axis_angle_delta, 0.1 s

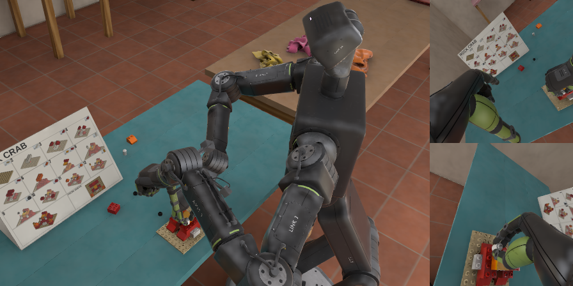R 370 155 97, -1 -2 -100, 72 69 -2, 7, tips 15 34 124, 24 56 126, 6 57 125, -10 42 56, -22 42 51. L 401 288 335, 0 0 -100, -90 44 0, 72, tips 15 12 123, 15 -105 124, 6 -44 74, -10 -40 66, -22 -40 59. Base. Camera 105 981 1164, 17 -74 -65, -97 -25 4

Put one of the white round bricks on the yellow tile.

right position: -0.1 -0.2 0.0; gripper: 0.0; thumb: 0.2 1.6 -0.5; index: -0.2 -0.8 -0.3; middle: 0.0 -0.7 -0.4; ring: 0.0 0.0 0.0; little: 0.0 0.0 0.0
left gripper: 7.1; thumb: 0.0 0.0 0.0; index: 0.0 0.0 0.1; middle: 0.0 0.0 0.0; ring: 0.0 0.0 0.0; little: 0.0 0.0 0.0
base: 0.0 0.0 0.0
